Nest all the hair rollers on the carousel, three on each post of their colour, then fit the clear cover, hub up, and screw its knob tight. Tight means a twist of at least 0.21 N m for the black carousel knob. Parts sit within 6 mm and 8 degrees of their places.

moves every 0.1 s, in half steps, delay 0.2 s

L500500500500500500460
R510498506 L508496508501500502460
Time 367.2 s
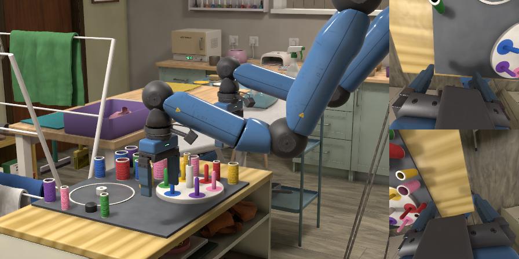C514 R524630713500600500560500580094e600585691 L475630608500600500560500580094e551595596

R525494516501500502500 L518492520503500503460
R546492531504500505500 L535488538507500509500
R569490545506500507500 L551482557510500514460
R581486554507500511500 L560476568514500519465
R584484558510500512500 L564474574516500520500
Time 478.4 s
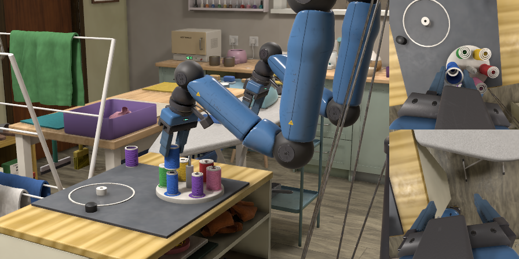C514 R543620758471594518551500586094e609602695 L481619648478594527577500564040e555602598

L502518500
hold
hold
hold
L498540500
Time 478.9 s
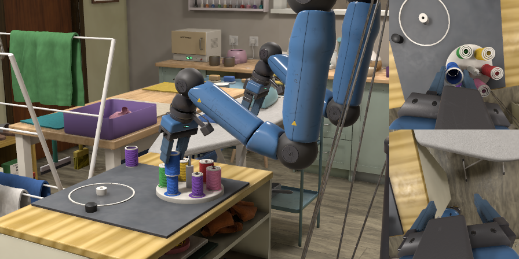C514 R543620758471594518551500586094e609602695 L481623648478594527577500564040e557602597

L498578500
L502568498
L502538498500500500510
L500516500
L500504500
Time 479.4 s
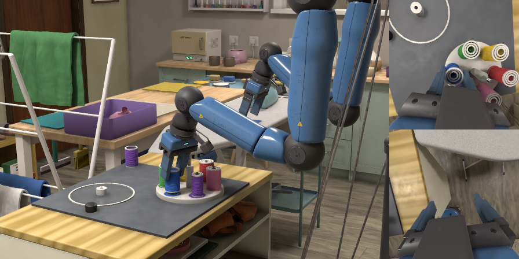C514 R543620758471594518551500586094e609602695 L481635648478594527577500564040e561602594

hold
hold
hold
L502482500
L500464502
L492450515
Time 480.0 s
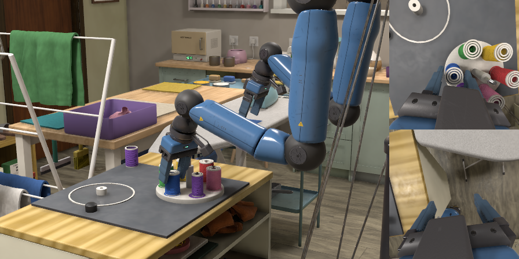C514 R543620758471594518551500586094e609602695 L481636648478594527577500564050e561602594

L485448533
L473466559500500502500
L461490583502500502500
L458498594502500502500
L458498594502500502500
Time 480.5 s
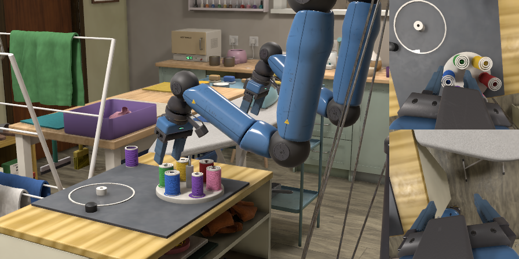C514 R543619758470594518551500586094e609602695 L477626658477594527577500564050e553602600

L458500592504500501500
L458500592505500503500
L458498592
L458498592505500503500
L456500594
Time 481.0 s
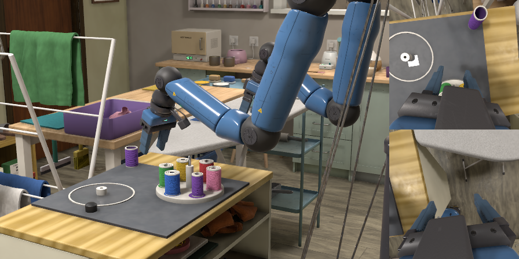C514 R543620758471594518551500586094e609602695 L465626684476593529577500564050e538596615

L456502594503500504500
L458502592503500504500
L460504589504500501500
L461510583504500501500
L467518572
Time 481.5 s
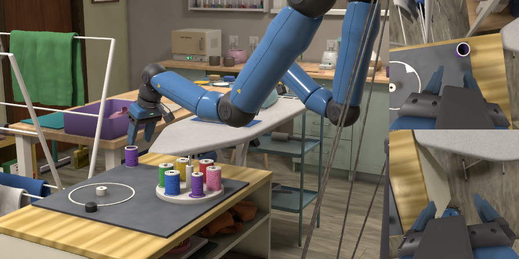C514 R543620758471594518551500586094e609602695 L453626710474591531577500564050e525585632

L477522548
L488522526502500502500
L496514511
hold
hold
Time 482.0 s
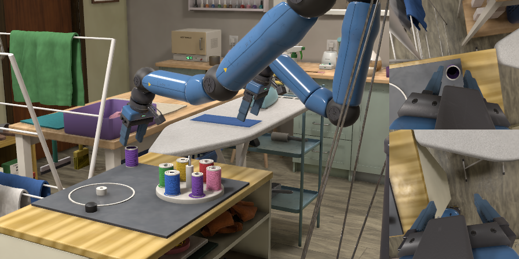C514 R543620758471594518551500586094e609602695 L447631724474591533577499564050e516570645

L500500498
L500504498
L498518500
L498532500
L500534500
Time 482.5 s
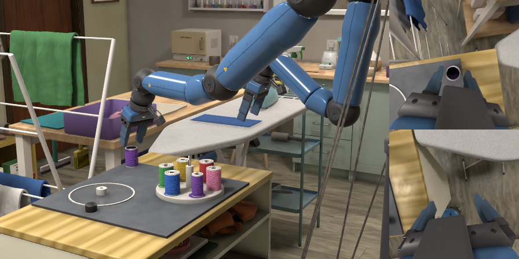C514 R543620758470594518551500586094e609602695 L447632724473591533577499564050e516570645

L502532500500500500487
L502520500
L500508500
hold
hold
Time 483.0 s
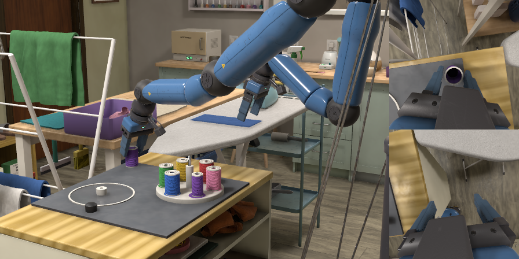C514 R543620758471594518551500586094e609602695 L447640724473591533577499564044e514567647

hold
L500496500
L502482498
L501464496
L509450478
L518446459
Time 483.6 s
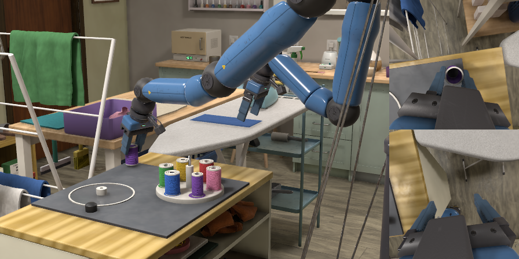C514 R543620758471594518551500586094e609602695 L447637724473591533577499564040e515568647

L528450437
L536454419
L539460411
L540462411
L542468410
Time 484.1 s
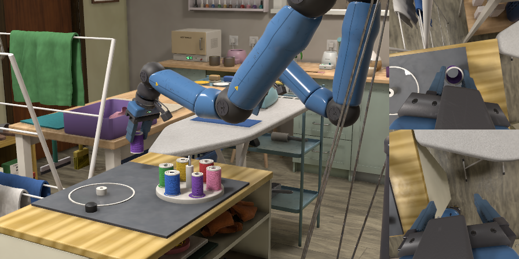C514 R543620758470594518551500586094e609602695 L453624708473590533577500564040e523583634

L542476410
L544484408
L548492407
L550496409
L553500411
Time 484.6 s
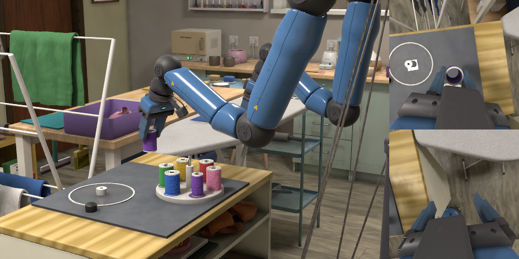C514 R543620758470594518551500586094e609602695 L465616684473590533577500564040e535595618

L557502412
L562502415
L564500419
L567500423
L566502431
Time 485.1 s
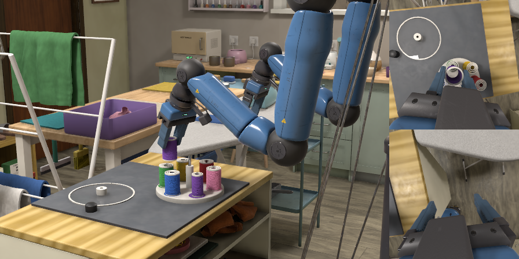C514 R543620758470594518551500586094e609602695 L481616659473590533577499564040e552601601

L564504441
L549508462
L531510481
L515508494
hold
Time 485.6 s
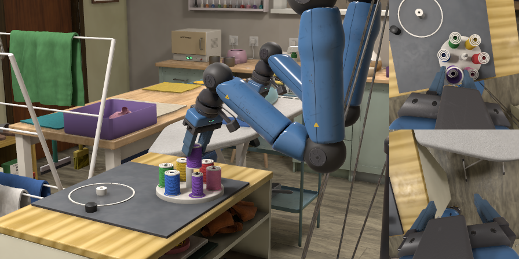C514 R543619757470594518551500586094e609602695 L497617644473590533577500564040e571602588

L500500500
hold
L502500500
L502510500
L500520500
